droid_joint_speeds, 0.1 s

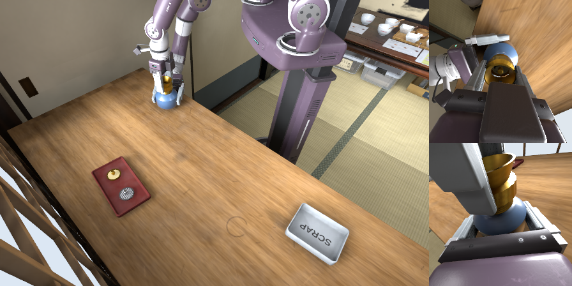R joints 0 70 64 31 -74 -69 -164, 483 11 29, 34 90 -28, 93 -36 -1, 93. L joints -24 50 26 72 0 32 168, 480 2 98, 0 0 -100, 59 81 0, 59. Torso joints 783. Camera 489 857 694, -17 -64 -75, -97 22 2

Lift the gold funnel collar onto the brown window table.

[0.00, 0.00, 0.00, 0.00, 0.00, 0.00, 0.00, 0.12, 0.00, -0.12, -0.02, 0.07, 0.00, 0.07, 0.00, 0.47, 0.000]
